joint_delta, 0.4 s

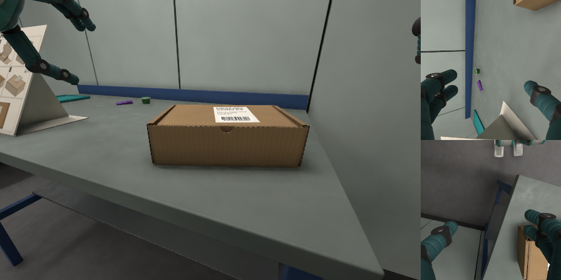R joints 95 82 -49 129 111 -99 -16, 358 -221 176, 0 2 -100, 1 100 2, 90, tips 0 -54 145, 12 53 147, -12 53 147. L joints 108 101 -92 137 35 -48 83, 536 272 189, 86 -13 -50, -50 8 -87, 90, tips 0 54 146, 12 -53 147, -12 -53 146. Torso joints 441. Base. Head 4 22. Camera 197 6 156, 92 6 -38, 6 -100 0

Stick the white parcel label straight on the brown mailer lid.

done
